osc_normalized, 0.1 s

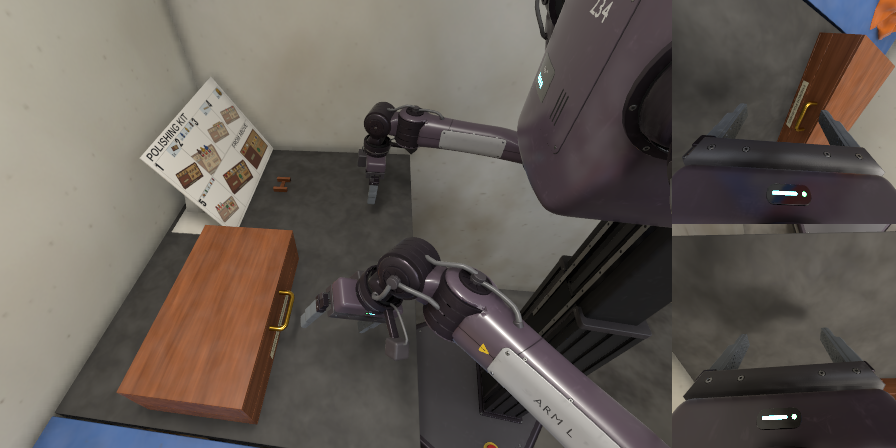R 383 -274 889, 8 1 -100, -16 99 -1, 104. L 382 184 965, 51 6 -86, 81 30 50, 104. Base. Camera 301 431 1508, 18 -65 -74, -98 -21 -5

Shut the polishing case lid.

[-0.001, -0.003, 0.002, 0.000, 0.000, 0.000, -1.00, -0.035, 0.017, 0.014, -0.014, 0.039, 0.021, -1.00, 0.000, 0.000, 0.000]
